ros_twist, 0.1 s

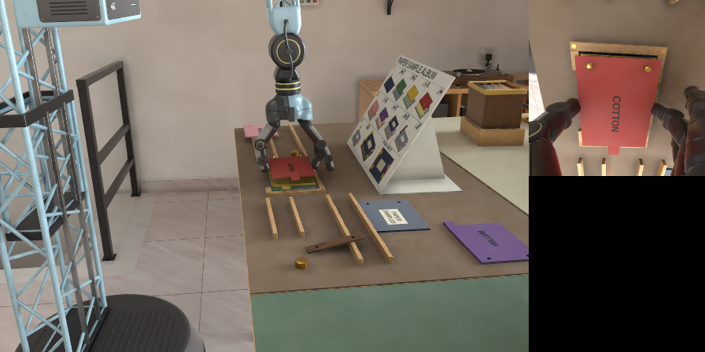R 585 -113 44, 2 -1 -100, 100 8 2, 100, tips 0 -64 176, 30 101 174, 0 59 178, -30 95 177. Camera 526 -1330 448, -1 94 -34, 100 -1 -3

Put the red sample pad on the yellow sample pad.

twist: {linear: {x: 0.005, y: -0.004, z: -0.004}, angular: {x: 0.00, y: 0.00, z: 0.00}}
gripper: {position: 0.085}
thumb: {thumb_x: 0.000, thumb_y: 0.000, thumb_z: 0.000}
index: {index_x: 0.000, index_y: 0.000, index_z: 0.000}
middle: {middle_x: 0.000, middle_y: 0.000, middle_z: 0.000}
ring: {ring_x: 0.000, ring_y: 0.000, ring_z: 0.000}
